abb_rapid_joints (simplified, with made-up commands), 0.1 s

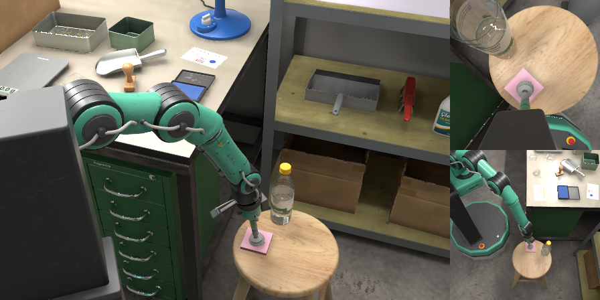R joints 74 69 29 54 0 17 4, 209 -505 464, 5 -18 -98, -98 -21 -1, 0. Torso joints 555. Camera -623 -161 1571, 72 -22 -66, -29 -96 0
MoveAbsJ [73.5,68.9,29.2,54.1,-0.2,16.9,4.5], v10, fine, tool0;
g_MoveTo 0.0;
Set_torso [555.2];

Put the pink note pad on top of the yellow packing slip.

MoveAbsJ [73.4,70.3,28.8,53.0,-0.6,17.3,5.1], v60, fine, tool0;
